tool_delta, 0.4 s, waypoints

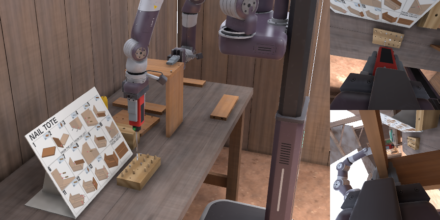R 23 635 1800, -37 -1 -93, 0 100 -1, 20. L -95 655 1377, -2 100 0, 37 1 93, 46. Base. Camera 1663, 0 42 91, 100 0 0

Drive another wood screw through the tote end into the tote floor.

R500500500501500498480 L500500492500500500490 B500500500
